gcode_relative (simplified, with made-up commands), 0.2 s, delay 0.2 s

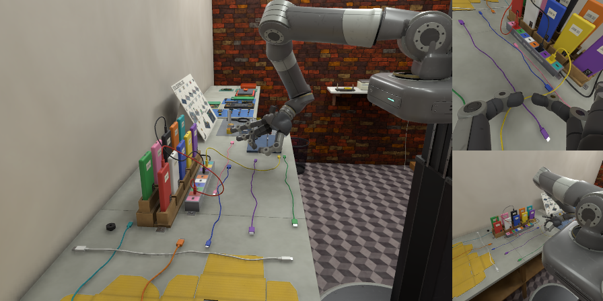R 462 -291 883, 65 41 -64, 64 -74 19, 12, tips 0 -19 158, 30 125 157, 0 17 160, -30 125 157. Base. Camera 583 951 1338, 0 -94 -34, -100 1 -1

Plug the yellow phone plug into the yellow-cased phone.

G91 G1 X-25.8 Y-21.0 Z-2.7 A-8.2 B6.4 C8.2 S12.5
